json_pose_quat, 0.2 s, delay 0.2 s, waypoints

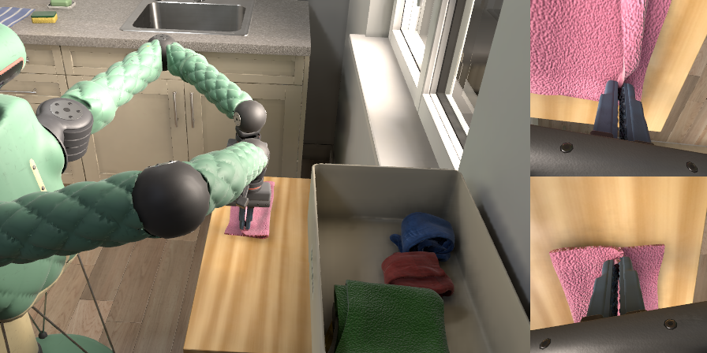R 543 297 33, -7 -2 -100, -93 -36 7, 5. L 475 489 32, -7 -2 -100, -97 -23 7, 4. Camera 897 -750 933, -23 79 -56, 96 30 3
{"right": {"position": [0.543, 0.297, 0.033], "rotation": [0.026, 0.823, -0.567, -0.024], "gripper": 0.005}, "left": {"position": [0.475, 0.489, 0.032], "rotation": [0.029, 0.785, -0.618, -0.023], "gripper": 0.004}}

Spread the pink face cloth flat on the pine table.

{"right": {"position": [0.542, 0.297, 0.027], "rotation": [0.026, 0.823, -0.566, -0.024], "gripper": 0.006}, "left": {"position": [0.473, 0.489, 0.028], "rotation": [0.026, 0.788, -0.614, -0.023], "gripper": 0.006}}
